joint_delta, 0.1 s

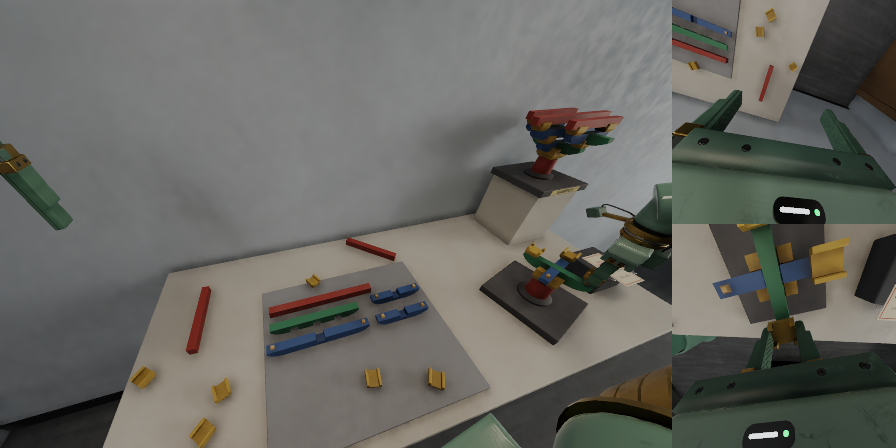R joints 98 107 -101 71 -117 97 -75, 215 -740 173, 1 0 -100, 16 -99 0, 31. L joints 142 41 -116 90 163 -119 84, 471 249 440, 0 0 -100, 0 100 0, 110. Torso joints 350. Base. Head -23 38. Camera 142 -34 599, 73 -31 -62, -39 -92 0

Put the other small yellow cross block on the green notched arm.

R502498490498508488504469
